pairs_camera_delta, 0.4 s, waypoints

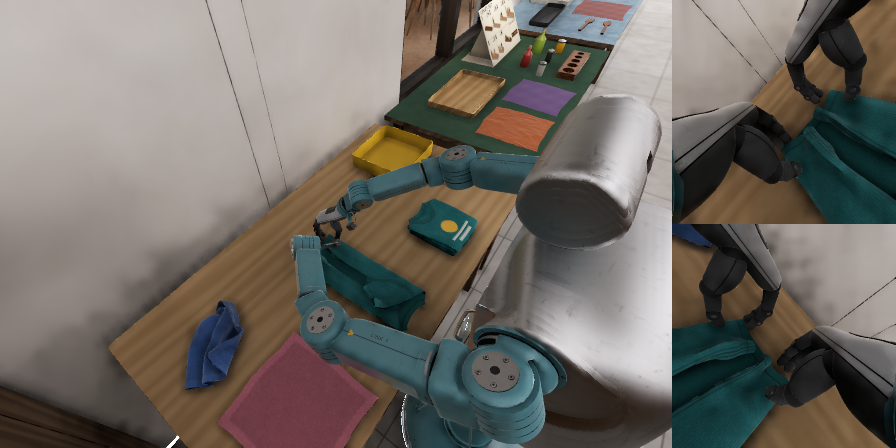R -24 44 1150, 4 73 68, -93 -22 28, 35, tips 16 22 124, 21 72 126, 4 72 126. L -93 113 1097, 15 62 77, 54 60 -59, 34, tips 15 -23 124, 21 -71 125, 5 -71 125. Base. Camera 1719, -7 -66 -75

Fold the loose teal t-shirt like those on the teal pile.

R: position x=-2 y=+10 z=+12 rotation rx=+0.1 ry=+0.0 rz=+0.0 grip=+1 thumb thumb_x=+0 thumb_y=+0 thumb_z=+0 index index_x=+1 index_y=-1 index_z=+0 middle middle_x=+0 middle_y=+0 middle_z=+0 | L: position x=-1 y=+7 z=+14 rotation rx=+0.0 ry=+0.0 rz=+0.1 grip=+1 thumb thumb_x=+0 thumb_y=+0 thumb_z=+0 index index_x=+0 index_y=-1 index_z=+0 middle middle_x=+0 middle_y=+0 middle_z=+0 | base forward=+0 left=+0 turn_left=+0.0
